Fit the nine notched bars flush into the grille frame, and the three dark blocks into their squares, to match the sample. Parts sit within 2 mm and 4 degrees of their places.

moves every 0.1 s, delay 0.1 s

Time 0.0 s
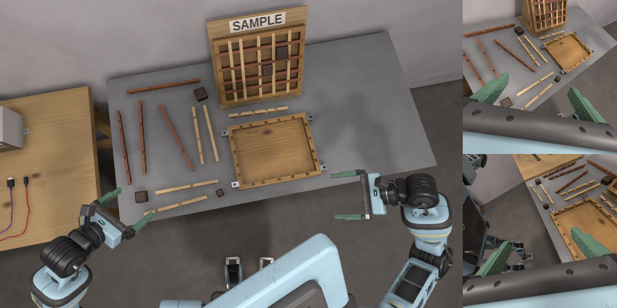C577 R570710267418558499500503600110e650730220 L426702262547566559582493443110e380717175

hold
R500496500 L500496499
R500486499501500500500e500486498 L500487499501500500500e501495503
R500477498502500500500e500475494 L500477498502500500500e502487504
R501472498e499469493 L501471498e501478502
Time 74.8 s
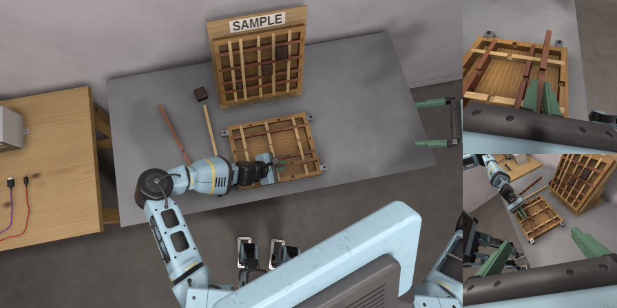C577 R628694318419558511516503599110e668699243 L547767301576560525520514403011e440696269

L497504500499500502500
L499507500499500504500
L499510500499500506500
L499511500499500506500
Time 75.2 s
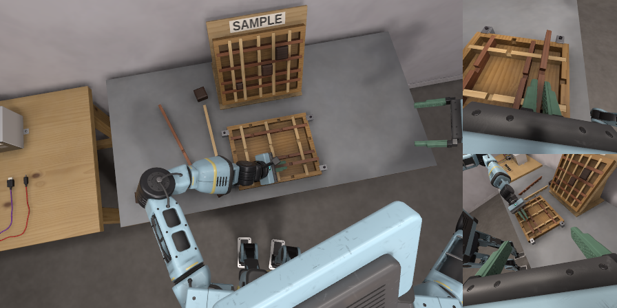C577 R628694318419558511516503599110e668699243 L547770301573564524519514403011e443695271

L499510500499500505500
L499508500
L500506499
L500504498
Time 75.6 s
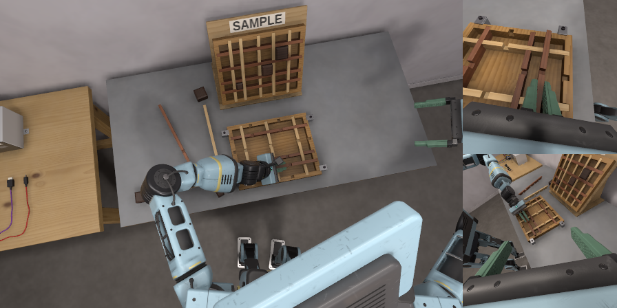C577 R628694318419558511516503599110e668699243 L547773301570568523519514403011e445695272

L500501498
L500502497498500500500
L500503497495500500500
L500504497492500499500
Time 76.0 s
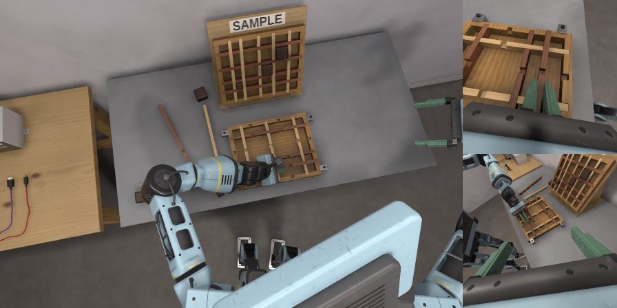C577 R628694318419558511516503599110e668699243 L547774300570568521519511402011e446695273

L499504499491500499500
L499504499493500499500
L498504500496500499500
hold
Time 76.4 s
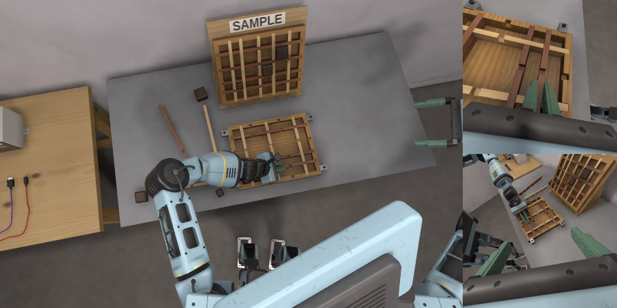C577 R628694318419558511516503599110e668699243 L547776300572568515519500402011e452688276

hold
L499502500500500501516
hold
L499501500
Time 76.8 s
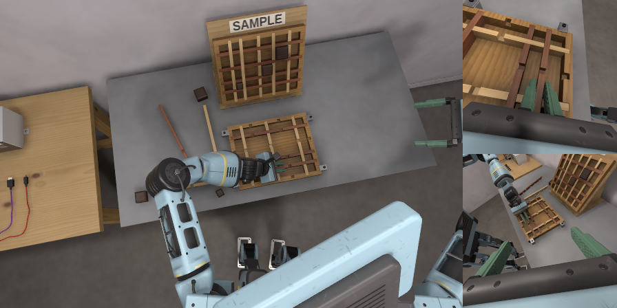C577 R628694318419558511516503599110e668699243 L547776300572568514519500402027e452688276

hold
hold
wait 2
Le498503499
Le495506498
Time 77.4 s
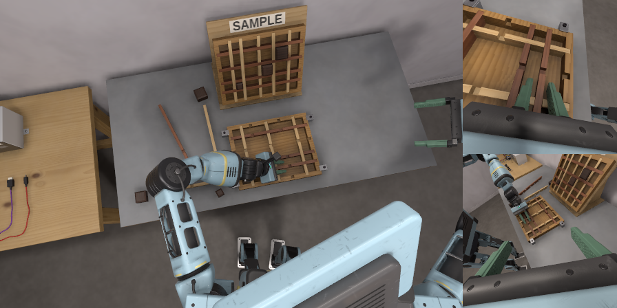C577 R628694318419558511516503599110e668699243 L547776300572568514519500402027e452688276

L500500499e494509497
L500500498500501500500e492512495
Le490516493
Le488520492
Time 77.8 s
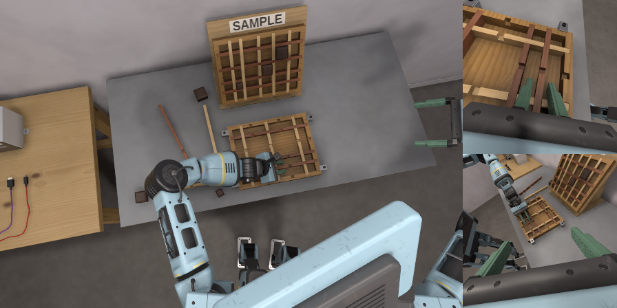C577 R628694318419558511516503599110e668699243 L547776300572568514519500402027e448693274

L500500500e488523491
L501500500e489524490
Le490525489
Le491526488
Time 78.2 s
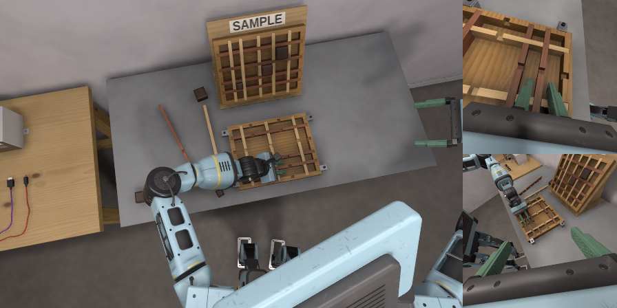C577 R628694318419558511516503599110e668699243 L547776300571569514519500402027e443703269

Le492526487
L501499500500500499500e494525487
Le496525486
Le498525486
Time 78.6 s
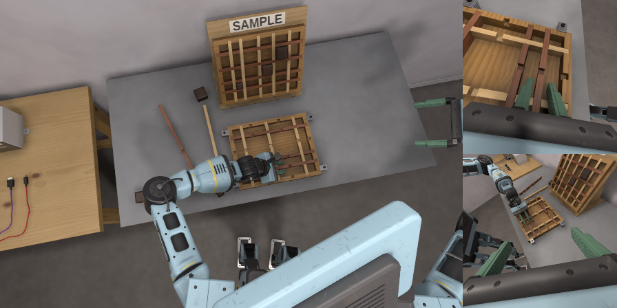C577 R628694318419558511516503599110e668699243 L547776300572568514519500402027e441715263

L501499500e499524486
Le501525485
Le502525485
Le504524485
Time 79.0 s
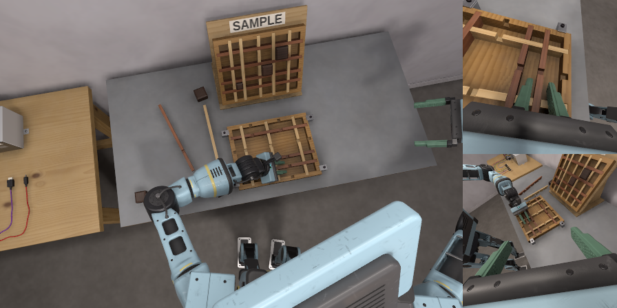C577 R628694318419558511516503599110e668699243 L547776300572568514519500402027e441725257

L500500500e505524484
Le507524484
Le509524484
L501501500e511524483
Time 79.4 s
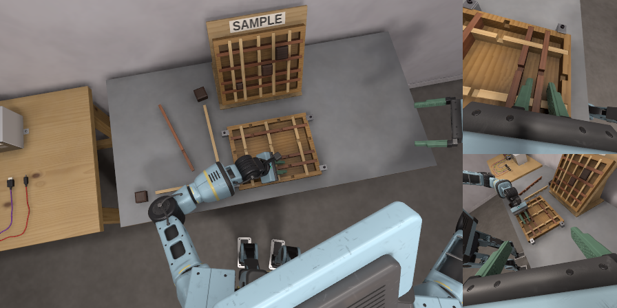C577 R628694318419558511516503599110e668699243 L547776300572569514519500402027e444736250

L501499501e513522483
L500494500e509514489
L499486500
L492476498500500502500
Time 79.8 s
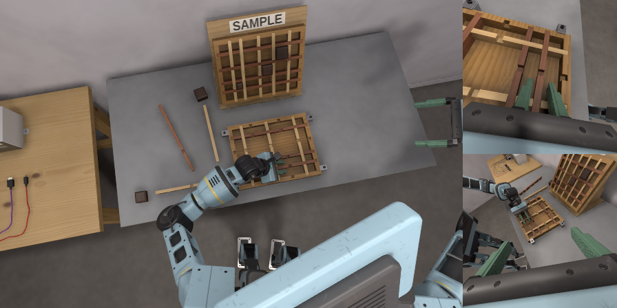C577 R628694318419558511516503599110e668699243 L547774300572568514519500402027e447742246

L480468497499500504500
L465471494499500507500
L453481491498500509500
L446489489498500509500
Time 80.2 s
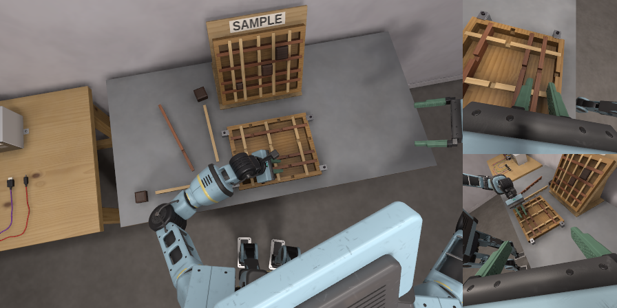C577 R628694318419558511516503599110e668699243 L535762298566574513519501402027e436733246

L444495489498500509500
L444499489497500509500
L444501489497500509500
L444502490498500508500
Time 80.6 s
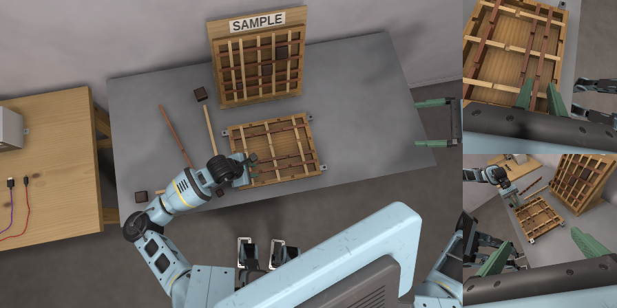C577 R628694318419558511516503599110e668699243 L511759293555583511520500402027e420723238

L444502489499500507500
L444502489499500506500
L444502489498500505500
L444503489498500505500
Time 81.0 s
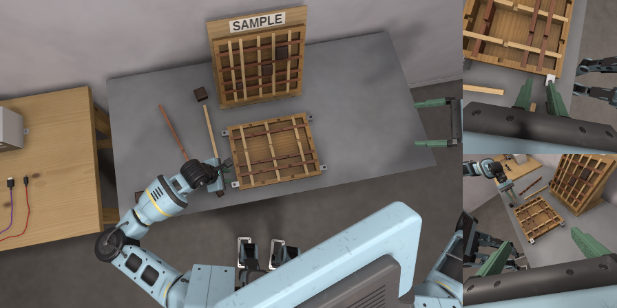C577 R628694318419558511516503599110e668699243 L486760287546588510520500402027e407709225

L445504490499500504500
L446507489499500503500
L447509490
L456512492500500501500
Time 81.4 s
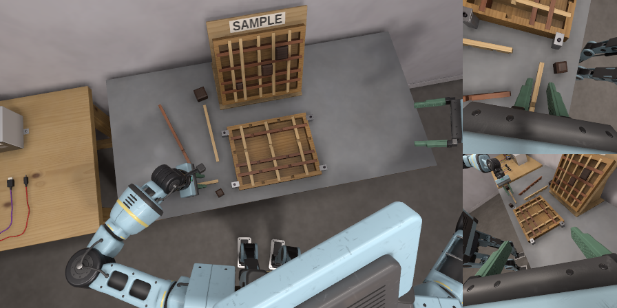C577 R628694318419558511516503599110e668699243 L462762282541591508520500402027e400692213

L467515494500500501500
L481516496
L493514498
L500509499
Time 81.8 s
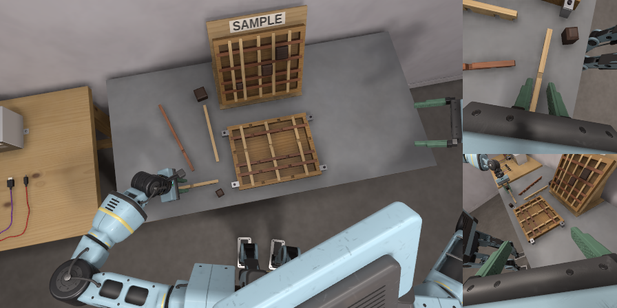C577 R628694318419558511516503599110e668699243 L449768280540591508520500402027e399688211

hold
hold
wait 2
L500500501
hold
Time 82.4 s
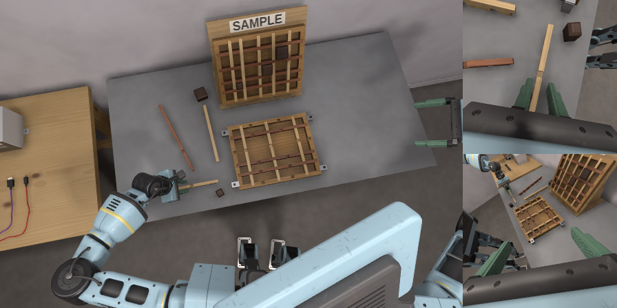C577 R628694318419558511516503599110e668699243 L450770280540591508520500402027e399689211

hold
L501505501
L501510502500500501500
L501514501
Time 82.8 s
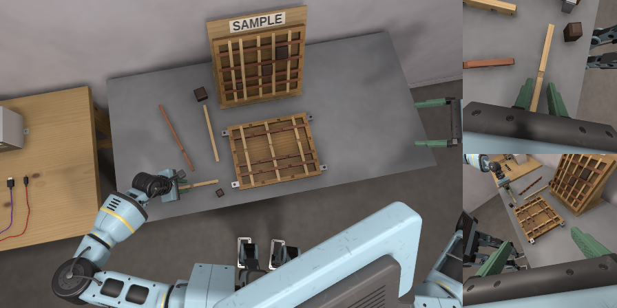C577 R628694318419558511516503599110e668699243 L450771280540591508520500402027e399691212

L500515500
L500512500
L500507500
L500504500
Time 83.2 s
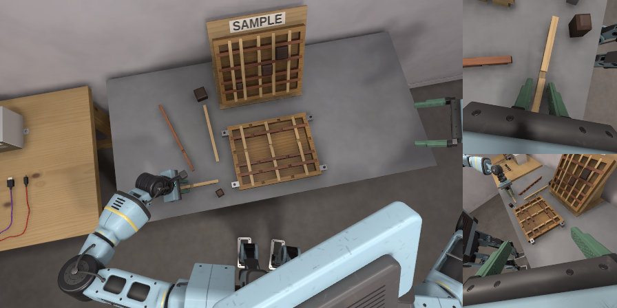C577 R628694318419558511516503599110e668699243 L450777281540591508520500402027e400695213

hold
hold
hold
L500499500500500500473
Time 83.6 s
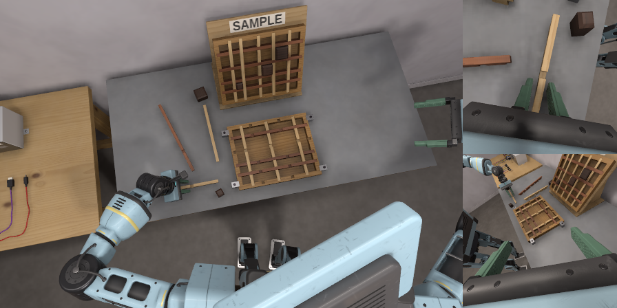C577 R628694318419558511516503599110e668699243 L450778281539592508520500402027e400695213

hold
L500500500
hold
L500495500
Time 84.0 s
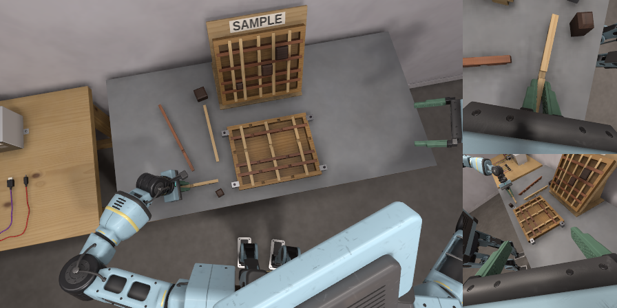C577 R628694318419558511516503599110e668699243 L450777281540591508520500402011e400695213

L500487500
L504475502500498500500
L513463505499495499500
L525461510499489499500
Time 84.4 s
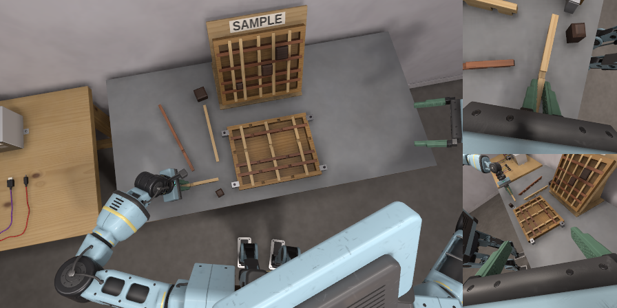C577 R628694318419558511516503599110e668699243 L452767282540591509523500403011e399690212

L539470515499483499500
L549481518499479498500
L551488520499478497500
L551492521499477497500
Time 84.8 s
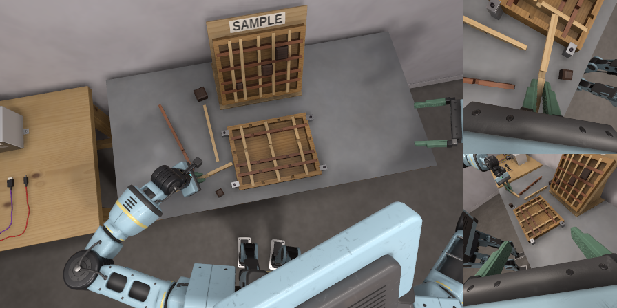C577 R628694318419558511516503599110e668699243 L472757289538590519550497414011e403702219

L552495520499476498500
L553497520500476498500e533540538
L553498520500476497500
L552499520500477497500
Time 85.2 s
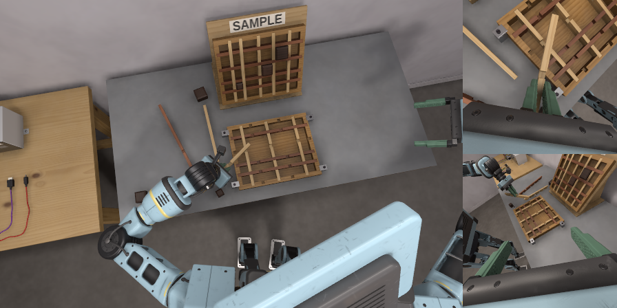C577 R628694318419558511516503599110e668699243 L495756299532589531578494437011e417720236

L551499520500477497500
L551499520501476498500
L551500519501476498500
L551502519501477497500
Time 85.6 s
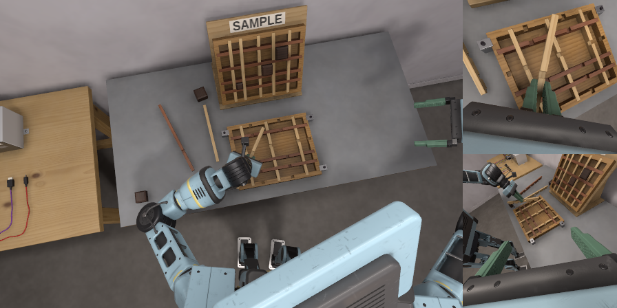C577 R628694318419558511516503599110e668699243 L518756308523588541594491469011e441732251

L551503519502477497500
L550504518502477498500e557499525
L548507517502478498500e550484528
L542511516502480498500e542480524
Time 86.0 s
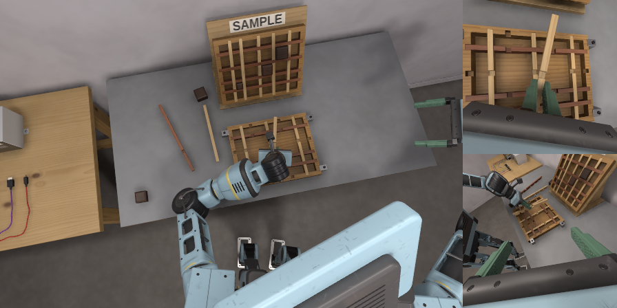C577 R628694318419558511516503599110e668699243 L540758316510586549599488502011e466732263

L532516512501485499500e533483517
L519517507500491499500e520489510
L507515503500496499500e506494504
L500510501e498498501
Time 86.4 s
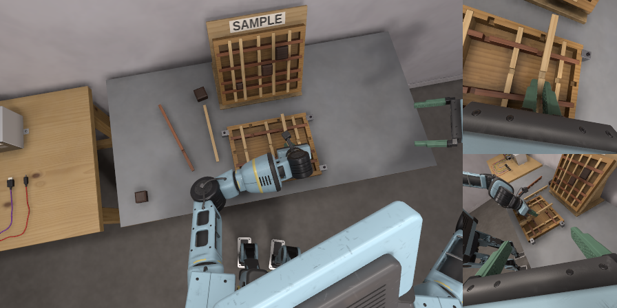C577 R628694318419558511516503599110e668699243 L550765320502586551597486518011e476727268

Le498499500
hold
L500500500
hold
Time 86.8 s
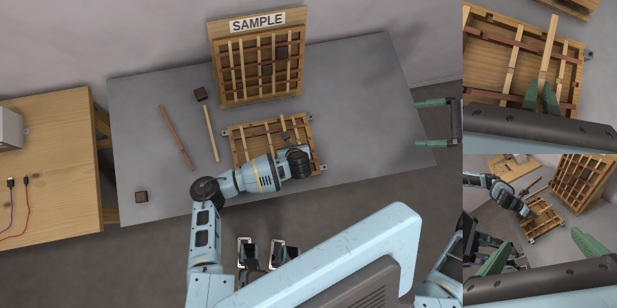C577 R628694318419558511516503599110e668699243 L549766320503586551597486518011e476727268

hold
L500506500
L500511501e498498502
L500510501e498495504
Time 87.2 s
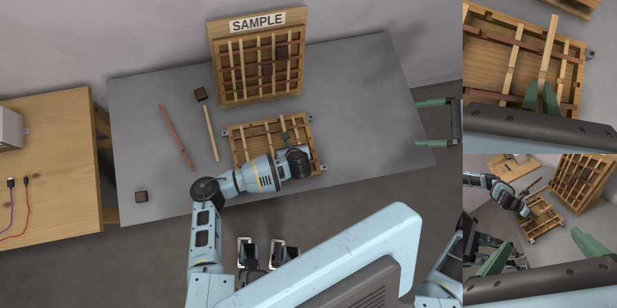C577 R628694318419558511516503599110e668699243 L549768320503586551597486518011e476727268

L500506500e498495503
L500504498499500500500
L500503497498500500500
L500505498496500499500
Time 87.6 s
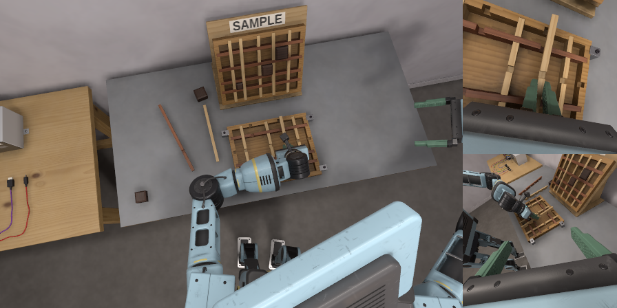C577 R628694318419558511516503599110e668699243 L549770320503586550597486518011e475725269

L501507499494500499500
L501508499494500499500
L500508500495501499500
L500507500
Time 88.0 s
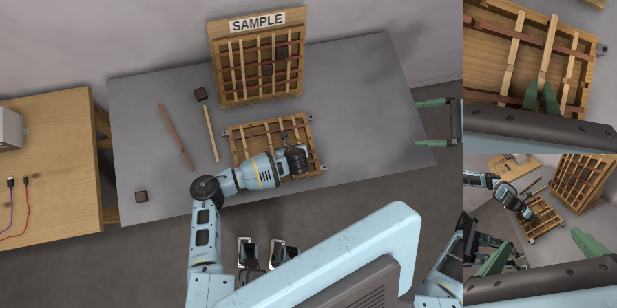C577 R628694318419558511516503599110e668699243 L549774320504590543597486519011e476726269

L499505500499500500500
L498503500
L497503499
L496503499499500503500
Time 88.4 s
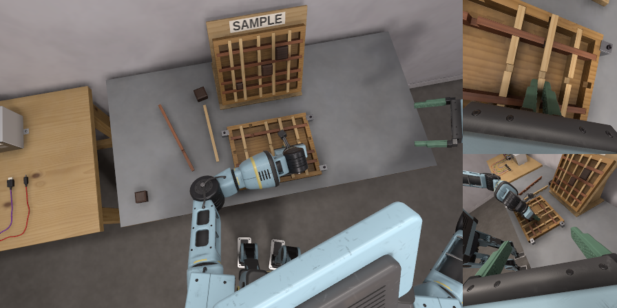C577 R628694318419558511516503599110e668699243 L549775320505590543597486519011e475726268

L496504499499500506500
L498504500499500507500
L499505500498500508500
L499505500499500507500
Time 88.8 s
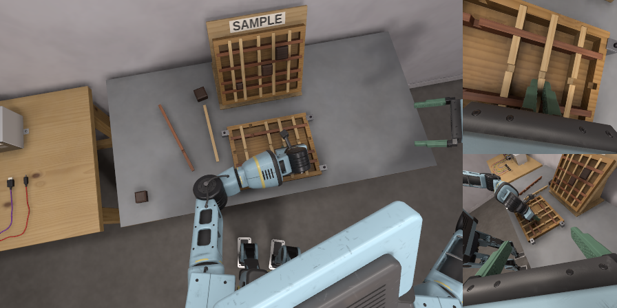C577 R628694318419558511516503599110e668699243 L549776320496591540598495519011e480725269

L499504500499500505500
hold
hold
hold
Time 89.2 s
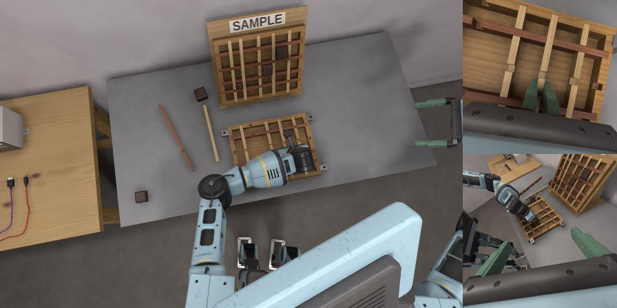C577 R628694318419558511516503599110e668699243 L549777320492591540598500519011e482725270

hold
L500500500500500500500
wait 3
L500500500500500500516
hold
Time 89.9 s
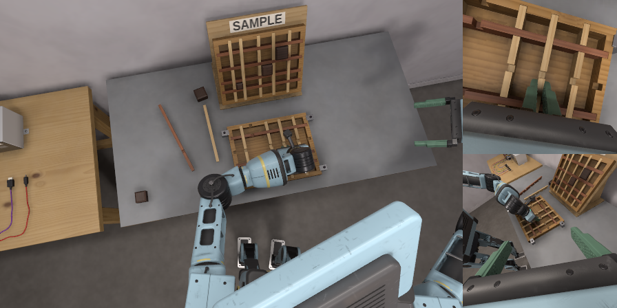C577 R628694318419558511516503599110e668699243 L549777320492591540598500519018e482725270

hold
hold
L500497500
L499490500
L494481501500499500500
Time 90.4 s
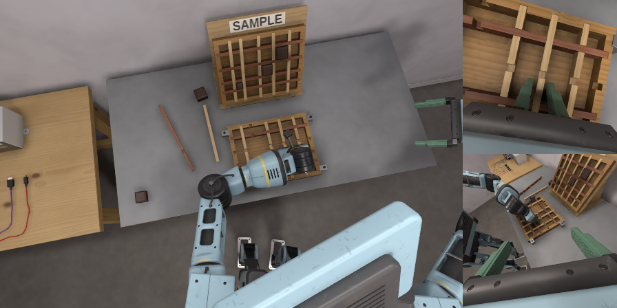C577 R628694318419558511516503599110e668699243 L549776320492591540598500519027e482724270

L482472503501498501500
L468469505502498501500e469480509
L454475508504497501500e457479506
L445485509505496501500e452487498
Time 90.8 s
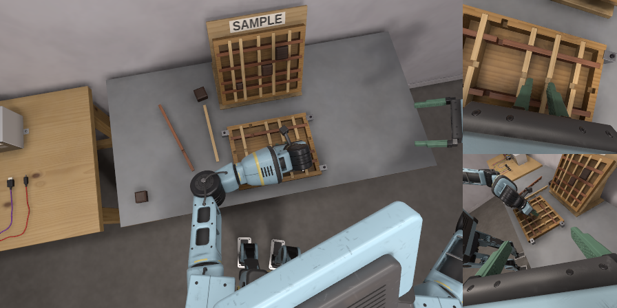C577 R628694318419558511516503599110e668699243 L538764322491590543598500522027e469717273

L442492509504495501500
L443495510504495501500
L443497510505496502500
L442498510505496502500
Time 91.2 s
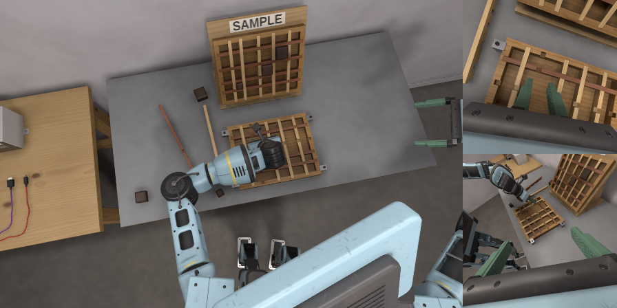C577 R628694318419558511516503599110e668699243 L513760325486586548596500529027e448714267

L442499510505495501500
L442500509505495502500
L442500509505496502500
L442500510505496502500e467489478
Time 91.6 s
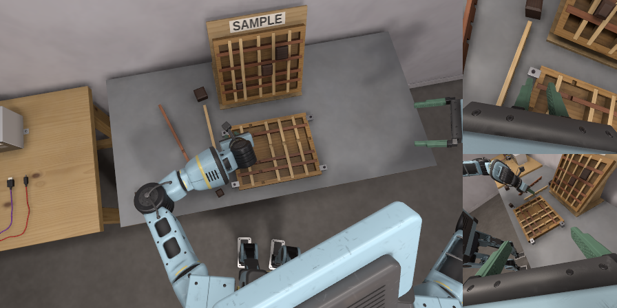C577 R628694318419558511516503599110e668699243 L487759329480582554594500535027e431712258

L442501510505495502500e470488478
L442502509505495502500
L443504509505496502500
L442504510505496502500
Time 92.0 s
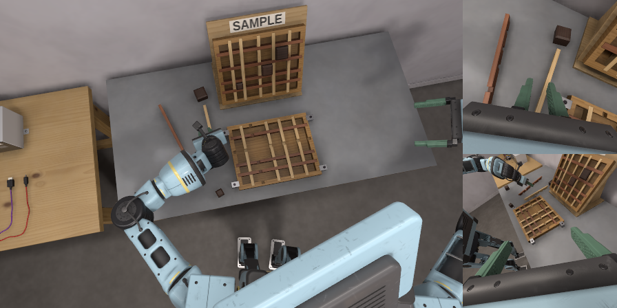C577 R628694318419558511516503599110e668699243 L461760333474577558591500541027e419707248

L444506509504496502500
L450510508504496502500
L460515506504497502500
L474516504503498501500
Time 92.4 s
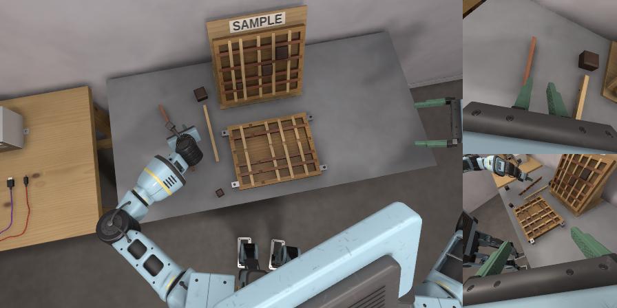C577 R628694318419558511516503599110e668699243 L438763336468572561589500547027e414706240

L488515502e500501499
L497511500
L501505500
hold
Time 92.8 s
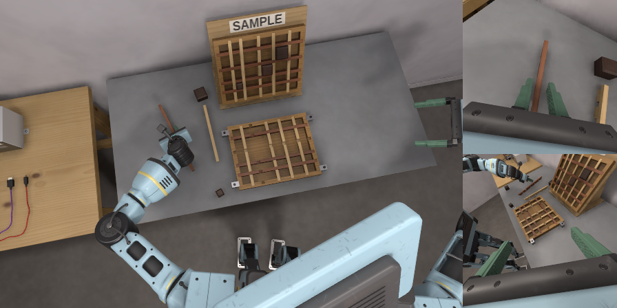C577 R628694318419558511516503599110e668699243 L433769337467571562588500547027e414707240

hold
L500506500
L500512501
L500516501499500501500
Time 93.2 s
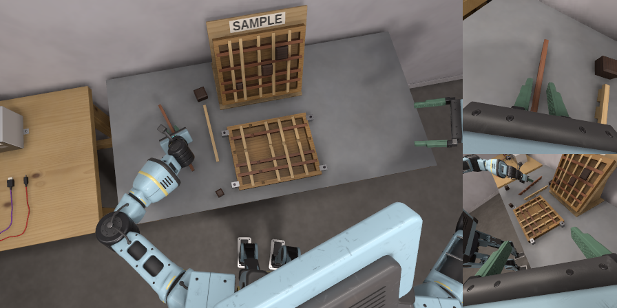C577 R628694318419558511516503599110e668699243 L433771337467571562588500548027e414708241

L501516501
L501512500500500500500
L500507500
L500504500
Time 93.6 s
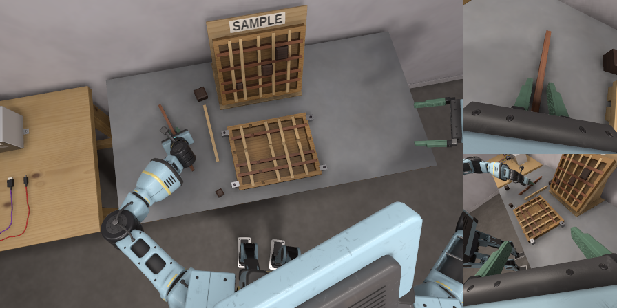C577 R628694318419558511516503599110e668699243 L433777337466571562588500548027e416711241

hold
hold
hold
L500499500500500500473
hold
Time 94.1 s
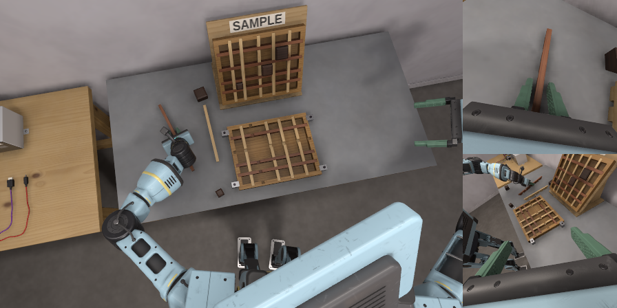C577 R628694318419558511516503599110e668699243 L433777337466571562588500548027e416711241

hold
hold
hold
hold
L500495499
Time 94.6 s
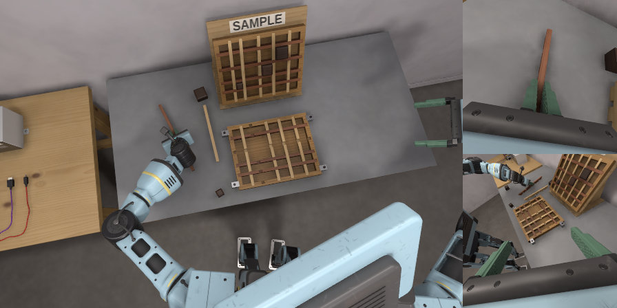C577 R628694318419558511516503599110e668699243 L433777337466571562588500548011e416711241

L500487499
L504475498500502500500
L513463495500507501500
L526461491500513501500
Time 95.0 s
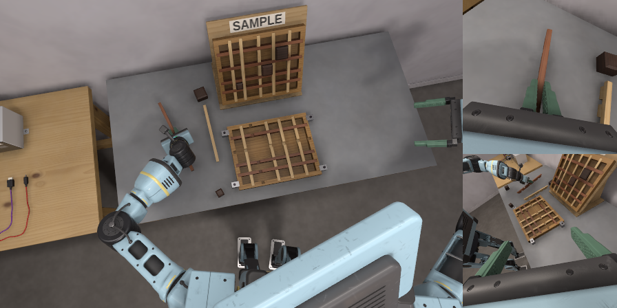C577 R628694318419558511516503599110e668699243 L436767336469570564590501543011e413706239

L541470487501520502500
L550480486501525502500e493489495
L554488488501527502500e497492499
L555493490501528502500
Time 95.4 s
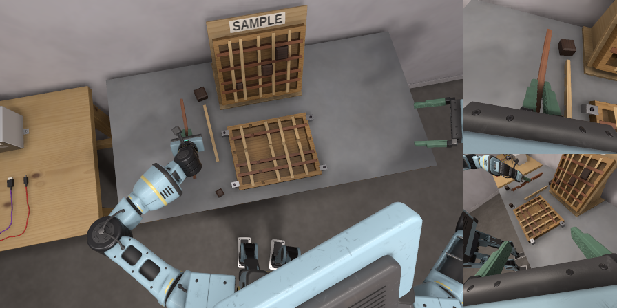C577 R628694318419558511516503599110e668699243 L456757331491569572599504509011e410702237

L557496492502528501500
L557499494502528501500
L556499495502528501500
L556499497502527501500e511501517
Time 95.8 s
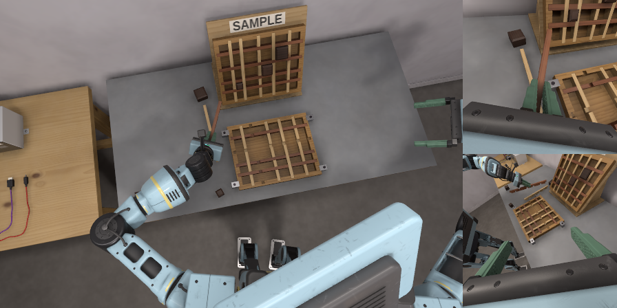C577 R628694318419558511516503599110e668699243 L481756328520567571594506467011e413704241

L556499497502527501500e514499521
L557499497502528501500e517499523
L556499497502528500500e519497524
L556501497502527500500e523495527
